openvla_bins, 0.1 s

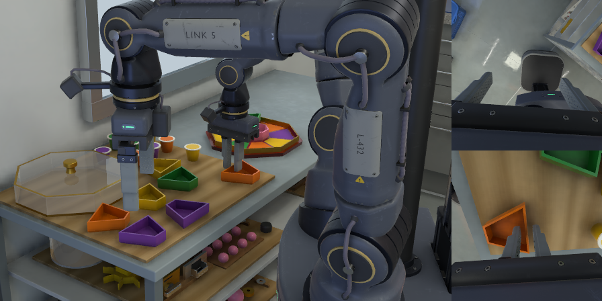R 16 31 1640, -1 92 39, -82 -23 52, 19. L -123 46 1014, -1 92 39, 7 -39 92, 110. Base. Camera 705, 2 -92 -39

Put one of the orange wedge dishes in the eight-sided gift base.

128 128 128 128 128 128 0 128 128 128 128 128 128 255 128 128 128
